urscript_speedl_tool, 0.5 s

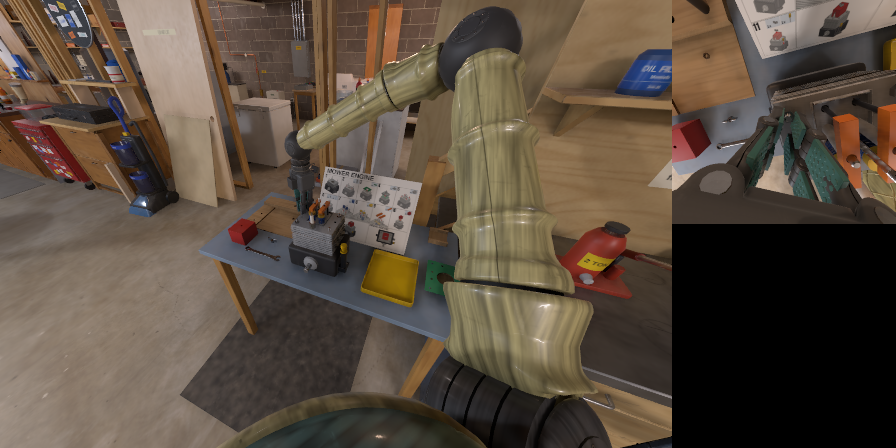R -117 467 703, 0 100 0, 61 0 -79, 12. Base. Head -32 38. Camera 683, 0 62 79, 100 0 0

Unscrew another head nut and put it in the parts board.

speedl(in_tool([0.019, -0.028, 0.001, 0.00, 0.00, 2.22]), a=5)
rq_move(192)
set_base([0.000, 0.000, -0.002])
set_head([0.00, 0.00])
